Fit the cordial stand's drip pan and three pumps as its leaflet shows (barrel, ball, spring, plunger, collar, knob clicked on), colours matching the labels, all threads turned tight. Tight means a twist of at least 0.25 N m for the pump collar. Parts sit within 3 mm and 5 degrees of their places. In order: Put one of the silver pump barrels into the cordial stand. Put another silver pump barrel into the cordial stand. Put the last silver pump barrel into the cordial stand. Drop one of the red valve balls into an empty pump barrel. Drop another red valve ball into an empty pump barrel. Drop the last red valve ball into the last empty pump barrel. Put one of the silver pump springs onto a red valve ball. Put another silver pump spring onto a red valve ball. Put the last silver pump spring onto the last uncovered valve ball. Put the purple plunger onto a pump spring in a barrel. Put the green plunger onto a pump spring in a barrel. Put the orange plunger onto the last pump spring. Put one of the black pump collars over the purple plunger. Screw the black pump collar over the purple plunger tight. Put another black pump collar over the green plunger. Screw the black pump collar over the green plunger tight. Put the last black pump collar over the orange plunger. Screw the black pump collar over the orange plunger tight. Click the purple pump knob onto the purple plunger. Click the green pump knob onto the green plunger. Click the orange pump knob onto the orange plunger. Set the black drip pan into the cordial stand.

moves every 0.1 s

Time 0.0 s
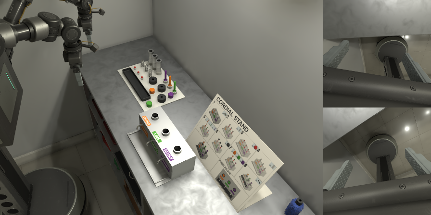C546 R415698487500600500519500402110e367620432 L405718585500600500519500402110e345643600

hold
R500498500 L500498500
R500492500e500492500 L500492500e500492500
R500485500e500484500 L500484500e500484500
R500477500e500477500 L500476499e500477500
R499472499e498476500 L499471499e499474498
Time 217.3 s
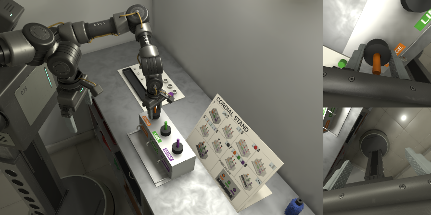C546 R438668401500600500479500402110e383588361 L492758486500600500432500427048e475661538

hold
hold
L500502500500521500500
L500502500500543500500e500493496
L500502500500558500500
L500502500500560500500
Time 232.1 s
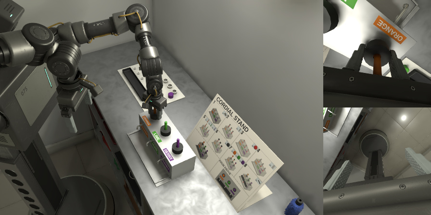C546 R438668401500600500479500402110e383589361 L493759486500600500431500572048e475659536

L500500500500560500500
L500500500500560500500e500490492
L500500500500560500500e500496497
L500500500500560500500
L500500500500559500500
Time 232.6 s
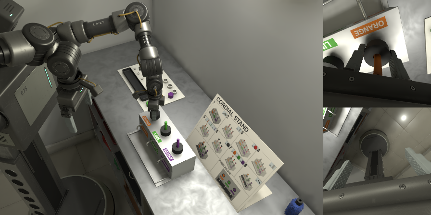C546 R438668401500600500479500402110e383588361 L493759486500600500521500598048e475657535

L500500500500560500500e500500501
L500500500500560500500
L500500500500560500500
L500500500500560500500e500500501
L500500500500559500500
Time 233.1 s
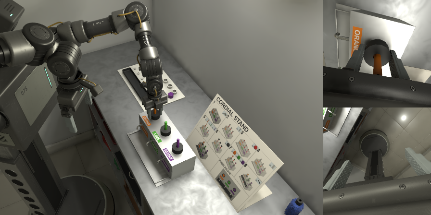C546 R438668402500600500479500402110e383588361 L493760486500600500593500536048e475656534

L500500500500560500500e500501501
L500500500500560500500e500502503
L500500500500560500500
L500500500500556500500
L500500500500538500500
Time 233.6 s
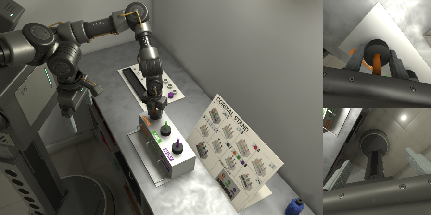C546 R438668402500600500479500402110e383588361 L493760486500600500583500444048e475656534

hold
L500500500500504500500
hold
hold
L500500500500500500510
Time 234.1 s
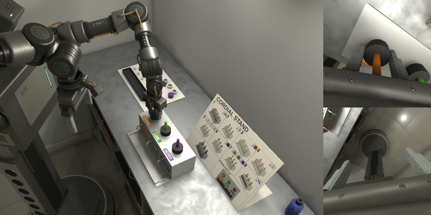C546 R438668402500600500479500402110e383588361 L493760486500600500573500432048e475656534

hold
hold
hold
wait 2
L500500500500478500500
L500500500500456500500
